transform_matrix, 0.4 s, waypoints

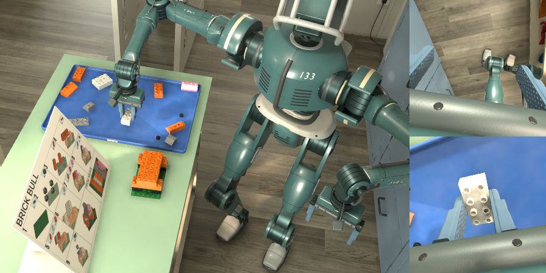R 337 -459 65, 0 -1 -100, 36 -93 1, 30. L 440 329 221, 0 0 -100, 0 -100 0, 110. Base. Camera 1268 391 1335, -59 -34 -74, -56 82 8
right matrix: 0.934 0.357 -0.003 0.337 0.357 -0.934 -0.013 -0.459 -0.007 0.011 -1.000 0.065; gripper: 0.030
left matrix: 1.000 0.002 0.000 0.440 0.002 -1.000 -0.001 0.329 0.000 0.001 -1.000 0.221; gripper: 0.110
base: 0.000 0.000 0.000

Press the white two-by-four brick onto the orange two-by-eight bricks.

right matrix: 0.996 -0.089 -0.008 0.382 -0.089 -0.996 -0.010 -0.395 -0.007 0.011 -1.000 0.099; gripper: 0.000
left matrix: 1.000 0.002 0.000 0.441 0.002 -1.000 -0.001 0.329 0.000 0.001 -1.000 0.220
